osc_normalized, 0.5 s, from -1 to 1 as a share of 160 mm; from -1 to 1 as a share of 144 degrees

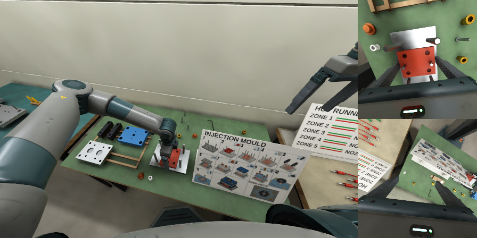R 392 -490 1262, 0 0 -100, 0 100 0, 128. L 438 9 894, 0 0 -100, 94 -33 0, 124. Base. Camera 134 -11 1545, 67 -6 -74, -10 -100 0

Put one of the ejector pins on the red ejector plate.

[0.000, 0.000, 0.000, 0.000, 0.000, 0.000, -1.00, 0.000, -0.004, 0.236, 0.000, 0.000, 0.000, -0.94, 0.000, 0.000, 0.000]
